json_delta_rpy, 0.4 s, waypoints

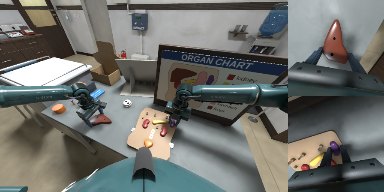R 407 -161 33, -4 2 -100, -45 -89 0, 27. L 440 277 20, 1 0 -100, -93 38 -1, 81. Base. Head 0 42. Camera 113 0 494, 74 0 -67, 0 -100 0

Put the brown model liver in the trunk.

{"right": {"position": {"x": -0.1, "y": 0.0, "z": 2.0}, "grip": 0.35}, "left": {"position": {"x": 0.0, "y": 0.0, "z": 3.0}, "grip": 0.69}}
